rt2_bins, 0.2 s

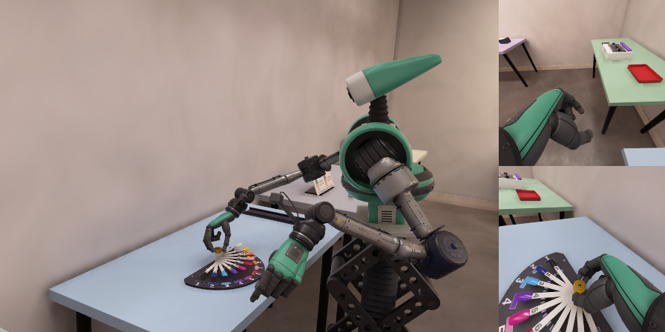R 535 56 72, -18 39 -90, 91 41 -1, 24, tips 15 26 124, 24 65 125, 6 65 125, -10 40 66, -21 39 59. L 261 583 220, 54 1 -84, 5 -100 2, 21, tips 15 -22 124, 15 -72 125, 7 -44 74, -9 -40 66, -21 -39 60. Base. Camera 65 1428 677, 25 -95 -20, -96 -27 4

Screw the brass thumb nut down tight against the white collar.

0 128 128 128 126 128 124 234 129 140 126 127 127 127 127 124 127 128 128 127 128 128 127 128 128 128 128 128 128 198 128 128 128 128 128 128 128 128 128 128 128 128 128 128 128 128 128 128
